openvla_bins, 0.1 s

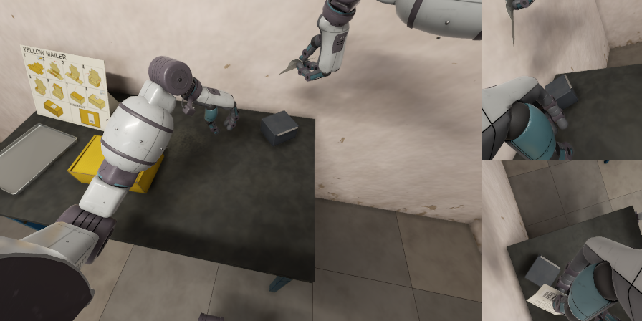R 187 -286 637, -35 -19 92, 29 91 30, 0, tips 22 48 152, 30 64 154, 6 64 154. L -62 -114 748, 0 58 82, -87 41 -28, 24, tips 21 -36 154, 29 -80 154, 6 -80 155. Base. Head 11 54. Camera 1517, 0 -58 -81

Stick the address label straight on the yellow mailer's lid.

128 128 128 128 128 128 0 128 128 128 128 128 128 128 128 128 128 128 128 128 128 128 52 128 128 128 128 128 128 128 128 128 126 134 128 128 128
